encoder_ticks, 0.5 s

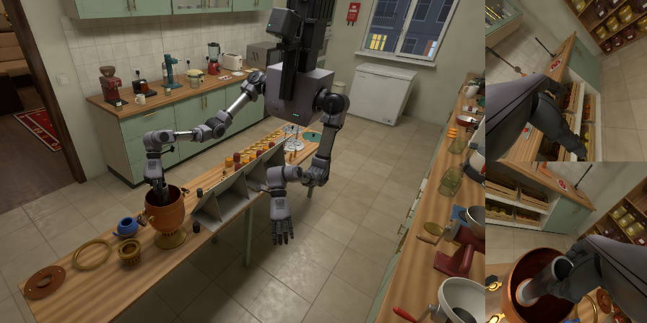R joints 52 7 53 33 -82 -51, 695 -262 336, 0 -1 -100, 67 74 -1, 44, tips 28 17 124, 23 79 125, 5 73 125, -12 43 56, -28 39 52. L joints 14 5 112 153 88 -158, 541 286 320, 4 25 -97, -83 -53 -17, 96, tips 15 12 123, 26 -105 124, 5 -106 125, -16 -106 122, -40 -102 103. Torso joints 610. Base. Camera 1188 607 1117, -65 -52 -55, -64 77 4
2640,2129,2655,2421,1112,1472,44,28,17,124,23,79,125,5,73,125,-12,43,56,-28,39,52,2203,2107,3320,3791,3054,249,96,15,12,123,26,-105,124,5,-106,125,-16,-106,122,-40,-102,103,610,0,0,2048

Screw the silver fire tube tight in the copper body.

2709,2140,2530,2479,1083,1309,28,19,50,115,21,58,121,5,59,121,-12,43,56,-27,40,51,2203,2107,3320,3791,3054,249,96,15,12,123,26,-105,124,5,-106,125,-16,-106,122,-40,-102,103,610,0,0,2048
